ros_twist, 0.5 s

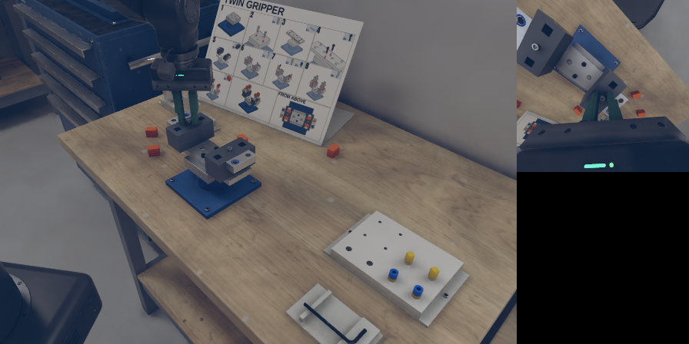R 528 -172 944, 0 0 -100, -14 99 0, 16. Base. Camera -166 -437 1386, 77 13 -63, 16 -99 -1

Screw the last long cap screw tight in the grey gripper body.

twist: {linear: {x: 0.001, y: -0.001, z: 0.001}, angular: {x: -0.01, y: 0.00, z: 2.23}}
gripper: {position: 0.016}
cmd_vel: {linear: {x: 0.000, y: 0.000}, angular: {z: 0.000}}
